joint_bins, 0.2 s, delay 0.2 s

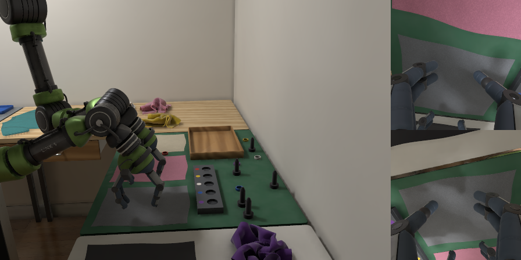R joints -5 -7 121 -8 -75 -169, 469 -198 54, 0 0 -100, -99 11 0, 59, tips 0 -39 146, 12 37 146, -12 37 146. L joints -42 9 103 -29 -83 -136, 468 -62 55, 0 0 -100, 100 9 0, 59, tips 0 38 145, 12 -37 147, -12 -37 147. Torso joints 609. Base. Camera 586 -958 509, 4 94 -33, 100 -5 -2

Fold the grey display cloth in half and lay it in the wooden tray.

128 127 122 128 135 129 120 128 128 128 128 128 128 128 128 128 128 127 122 128 134 131 120 128 128 128 128 128 128 128 128 128 128 128 128 128
